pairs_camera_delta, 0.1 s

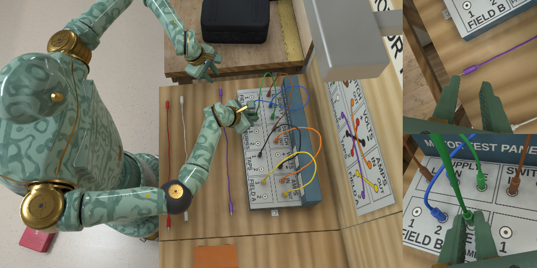R 188 -64 1118, 68 -5 74, 46 81 -37, 12. L 42 -211 1121, 44 33 84, -55 84 -4, 26. Base. Camera 1109, -8 -39 -92

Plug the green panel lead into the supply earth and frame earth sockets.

R: position x=+1 y=+4 z=+10 grip=-12 | L: position x=+0 y=+0 z=+0 | base forward=+0 left=+0 turn_left=+0.0
